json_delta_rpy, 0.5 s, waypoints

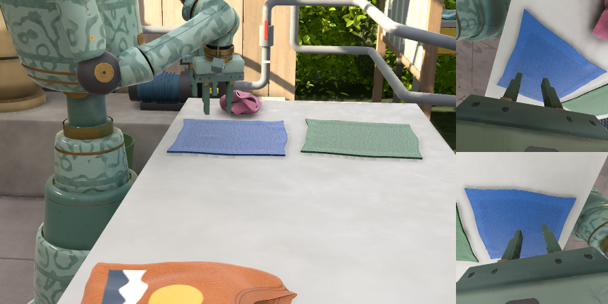R 342 -91 896, -3 13 -99, -95 -30 -1, 40. L 295 51 900, 9 -30 -95, 95 30 0, 40. Base. Camera 482 -1472 1269, -8 94 -33, 100 8 0

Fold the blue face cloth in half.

{"right": {"position": {"x": 0.7, "y": 0.1, "z": -19.8}}, "left": {"position": {"x": 0.3, "y": 0.1, "z": -19.9}}, "base": {"forward": 0.0, "left": 0.2, "turn_left": 0.0}}
